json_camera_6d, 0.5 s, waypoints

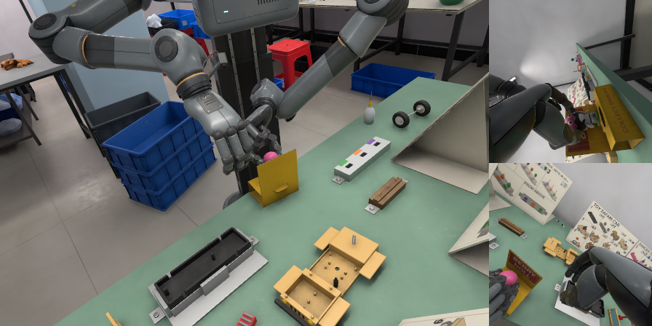R -21 -11 608, 17 80 57, 56 40 -72, 27, tips 17 25 124, 25 69 125, 6 69 124, -15 69 121. L 56 -15 714, 46 72 -51, 85 -19 50, 17, tips 18 -22 124, 25 -67 125, 6 -45 64, -14 -42 57. Base. Camera 510, -15 -80 -58
{"right": {"position": [-0.021, -0.011, 0.608], "rotation": [0.811, -0.443, 0.383, 0.562, 0.403, -0.723], "gripper": 0.027, "thumb": [0.017, 0.025, 0.124], "index": [0.025, 0.069, 0.125], "middle": [0.006, 0.069, 0.124], "ring": [-0.015, 0.069, 0.121]}, "left": {"position": [0.056, -0.015, 0.714], "rotation": [-0.263, 0.666, 0.698, 0.846, -0.189, 0.499], "gripper": 0.017, "thumb": [0.018, -0.022, 0.124], "index": [0.025, -0.067, 0.125], "middle": [0.006, -0.045, 0.064], "ring": [-0.014, -0.042, 0.057]}, "base": [0.000, 0.000, 0.000]}

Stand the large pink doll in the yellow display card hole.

{"right": {"position": [-0.021, -0.011, 0.608], "rotation": [0.811, -0.443, 0.383, 0.562, 0.402, -0.723], "gripper": 0.027, "thumb": [0.017, 0.025, 0.124], "index": [0.026, 0.069, 0.125], "middle": [0.006, 0.068, 0.124], "ring": [-0.015, 0.069, 0.121]}, "left": {"position": [0.057, 0.006, 0.723], "rotation": [-0.259, 0.667, 0.698, 0.843, -0.197, 0.501], "gripper": 0.002, "thumb": [0.019, -0.034, 0.121], "index": [0.024, -0.056, 0.122], "middle": [0.006, -0.045, 0.064], "ring": [-0.013, -0.042, 0.057]}, "base": [0.000, 0.000, 0.000]}
